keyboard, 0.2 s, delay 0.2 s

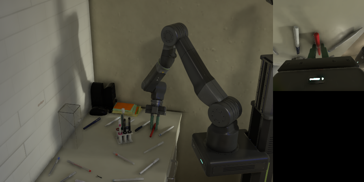R 87 962 1567, -13 87 -48, 97 0 -26, 17. Base. Camera 977, 0 43 90, 100 1 0

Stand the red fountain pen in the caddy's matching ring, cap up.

> r6 x17
